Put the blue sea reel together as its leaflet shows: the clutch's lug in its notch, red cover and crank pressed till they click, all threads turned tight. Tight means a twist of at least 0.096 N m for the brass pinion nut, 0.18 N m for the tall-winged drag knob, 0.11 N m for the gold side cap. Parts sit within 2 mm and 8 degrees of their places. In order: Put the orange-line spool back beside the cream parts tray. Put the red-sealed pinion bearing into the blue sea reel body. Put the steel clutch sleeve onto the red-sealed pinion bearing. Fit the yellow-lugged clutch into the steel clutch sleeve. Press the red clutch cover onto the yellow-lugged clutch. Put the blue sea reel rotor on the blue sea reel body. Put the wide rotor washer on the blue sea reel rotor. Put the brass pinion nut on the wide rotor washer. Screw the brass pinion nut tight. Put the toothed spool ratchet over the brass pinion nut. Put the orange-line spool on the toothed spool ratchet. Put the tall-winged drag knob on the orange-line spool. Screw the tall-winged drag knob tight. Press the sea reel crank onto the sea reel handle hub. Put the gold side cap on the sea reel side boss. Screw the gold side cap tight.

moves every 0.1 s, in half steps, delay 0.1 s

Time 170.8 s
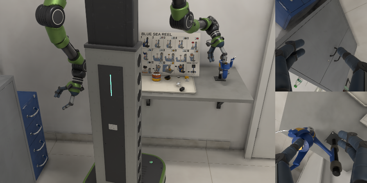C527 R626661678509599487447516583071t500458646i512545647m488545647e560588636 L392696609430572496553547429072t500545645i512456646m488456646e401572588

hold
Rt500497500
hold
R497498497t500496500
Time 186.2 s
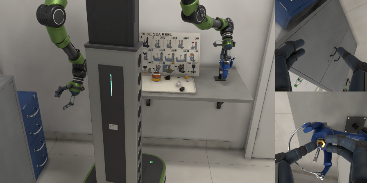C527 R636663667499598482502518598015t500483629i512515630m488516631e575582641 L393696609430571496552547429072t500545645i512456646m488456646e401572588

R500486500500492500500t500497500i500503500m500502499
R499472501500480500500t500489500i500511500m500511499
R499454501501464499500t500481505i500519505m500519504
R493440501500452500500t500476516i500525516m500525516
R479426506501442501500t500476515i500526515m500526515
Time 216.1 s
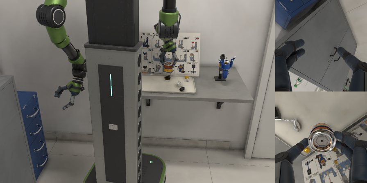C527 R559667685499600504426497568051t500466645i512534647m488534647e539595612 L393696609430571496552547429072t500545645i512456646m488456646e401572588

R632432469503522500500
R633434468503522500500
R634434469501522499500
R636436468499522499500
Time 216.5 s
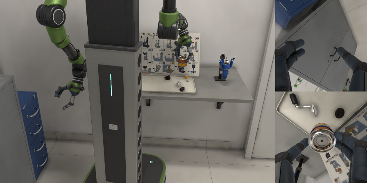C527 R578657681499600505434495575051t500466645i512534647m488534647e539595610 L393696609430571496553547429072t500545645i512456646m488456646e401572588

R636436468497524500500
R637438466496524498500
R637438466496522498500
R637442466496522498500
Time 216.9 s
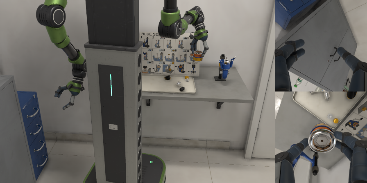C527 R601646676499600504445496583051t500466645i512534647m488534647e544594617 L393696609430571496552547429072t500545645i512456646m488456646e401572588

R636444465493520498500
R632448466493518498500
R625454467493516498500
R609466471496514498500
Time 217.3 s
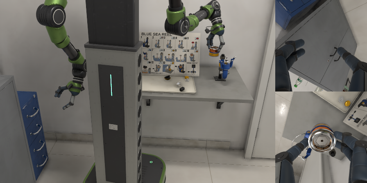C527 R623638670499600501454499589051t500466645i512534647m488534647e555592625 L393696609430571496552547429072t500545645i512456646m488456646e401572588

R590480474
R563496480499506499500
R537508487499504499500
R517508495
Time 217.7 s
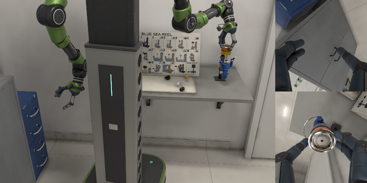C527 R636636667499600500459500591051t500466645i512534647m488534647e562590629 L393696609430571496552547429072t500545645i512456646m488456646e401572588

hold
hold
hold
hold
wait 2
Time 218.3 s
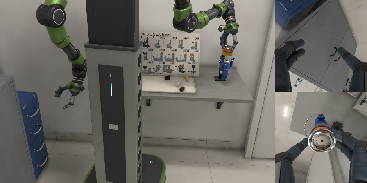C527 R637637667500600500459500591051t500466645i512534647m488534647e563590629 L393696609430571496552547429072t500545645i512456646m488456646e401572588

hold
R496498498
hold
hold
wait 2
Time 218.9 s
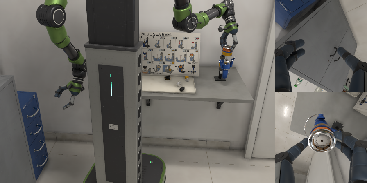C527 R636637667500600500459500591051t500466645i512534647m488534647e562590629 L393696609430571496552547429072t500545645i512456646m488456646e401572588

R500500497
R500504497
R499514496
R500526497
R499534499
R499538499
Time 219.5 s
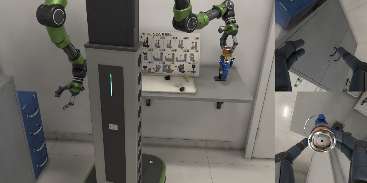C527 R636640666500600500459500591051t500466645i512534647m488534647e562590629 L393696609430571496552547429072t500545645i512456646m488456646e401572588

R499536499
R499530499
R499524499
R500518500501500499500
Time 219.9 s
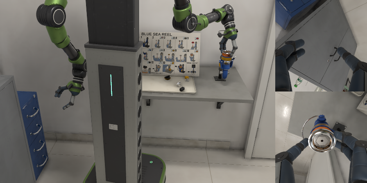C527 R636646666500600500459500591051t500466645i512534647m488534647e562590629 L393696609430571496552547429072t500545645i512456646m488456646e401572588

R499514501
R499512501
R499510501
R500510500
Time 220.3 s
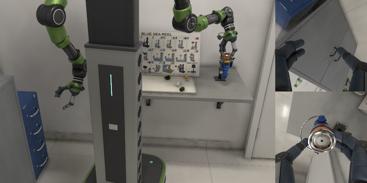C527 R636649666500600500459500591051t500466646i512534647m488534647e562590628 L393696609430571496552547429072t500545645i512456646m488456646e401572588

R500510500
R500508500
R497506500
R497504500
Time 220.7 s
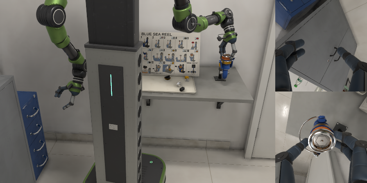C527 R636650666500600500459500591051t500466646i512534647m488534647e562590628 L393696609430571496552547429072t500545645i512456646m488456646e401572588

R500504500
R500502500
hold
hold
